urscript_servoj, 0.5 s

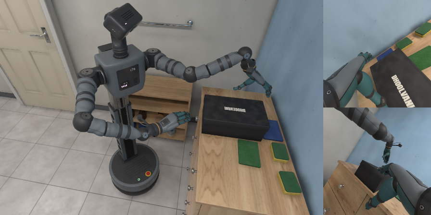R joints 89 29 -117 97 -136 -27 -138, 405 119 92, -1 74 -68, 12 67 73, 96, tips 15 -12 123, 21 106 124, 4 106 125, -13 107 121, -28 103 103. L joints 91 7 56 57 -62 -89 -11, 537 464 206, -5 -12 -99, -70 -71 11, 96, tips 15 36 106, 21 -130 107, 4 -130 108, -12 -131 105, -31 -125 83. Torso joints 790. Camera 930 -360 855, -60 42 -69, 57 82 1
servoj([1.5446, 0.5094, -2.0334, 1.6856, -2.3724, -0.4682, -2.4154]) # right
rq_move(0) # right
set_thumb([0.015, -0.012, 0.123]) # right
set_index([0.021, 0.106, 0.124]) # right
set_middle([0.004, 0.106, 0.125]) # right
set_ring([-0.013, 0.107, 0.121]) # right
set_little([-0.028, 0.103, 0.103]) # right
servoj([1.5962, 0.1279, 0.9824, 0.9875, -1.0788, -1.5522, -0.1860]) # left
rq_move(0) # left
set_thumb([0.015, 0.036, 0.106]) # left
set_index([0.021, -0.130, 0.107]) # left
set_middle([0.004, -0.130, 0.108]) # left
set_ring([-0.012, -0.131, 0.105]) # left
set_little([-0.031, -0.125, 0.083]) # left
set_torso([0.790])

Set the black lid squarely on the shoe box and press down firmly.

servoj([1.5567, 0.5160, -2.0455, 1.6804, -2.3808, -0.4835, -2.4010]) # right
set_little([-0.028, 0.105, 0.102]) # right
servoj([1.6028, 0.1248, 0.9755, 1.0116, -1.0846, -1.5757, -0.2051]) # left
set_index([0.021, -0.129, 0.108]) # left
set_ring([-0.013, -0.130, 0.105]) # left
